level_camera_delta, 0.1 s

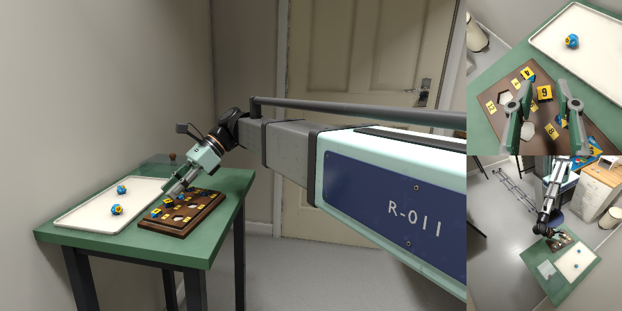R -156 277 597, -69 59 -41, -48 5 88, 32. Base. Camera 337, -1 31 95, 100 2 0

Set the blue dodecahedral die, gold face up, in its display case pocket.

R478492496502537480506 B500500500
